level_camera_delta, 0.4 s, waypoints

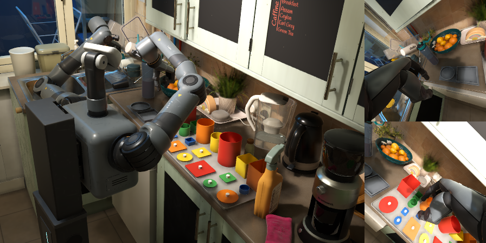R -60 643 1603, 0 100 1, 77 -1 64, 15, tips 17 25 123, 25 68 125, 6 44 75, -13 40 67. L -307 610 1819, 0 100 0, -31 0 -95, 14, tips 17 -25 123, 25 -67 125, 6 -44 75, -13 -40 67. Base. Camera 1826, 2 45 89, 100 -4 0

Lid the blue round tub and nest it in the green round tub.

R499512501500501500499t500500500i500498500m500500499r500500500 L499501501500500500501t500500500i500500500m500500500r500500500
